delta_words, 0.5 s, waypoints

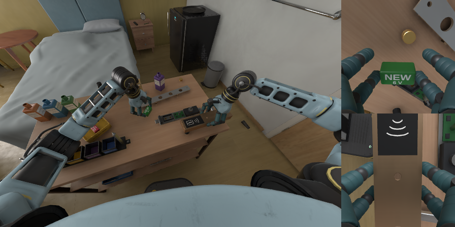R 184 470 299, -35 93 -12, -32 0 95, 52, tips 19 -34 130, 19 34 131, -19 33 131, -19 -34 131. L -141 482 365, 12 99 13, 41 -16 90, 61, tips 19 39 131, 19 -39 131, -19 -31 134, -19 31 134. Base. Camera 568, 0 82 57, 100 0 0

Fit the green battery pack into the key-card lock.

R right 1 close 15t500521495i499467489m499467489r499533490 L right 113 down 8 away 11 tipnear 9 cw 41 tipleft 3 open 1t500500500i500500500m500515498r500485498 B500500500
